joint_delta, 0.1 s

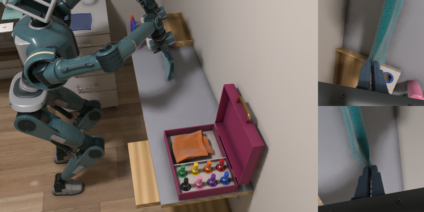R joints 116 25 -107 82 -84 74 -34, 586 -115 947, 38 0 -93, 93 0 38, 4. L joints 122 22 -118 81 -76 68 -35, 589 111 946, 37 0 -93, -93 -1 -37, 4. Torso joints 249. Base. Camera 323 -1381 1910, 12 70 -70, 99 -17 -1

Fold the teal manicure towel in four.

R500500500502498499501496 L501500500501499499501496 B500500500
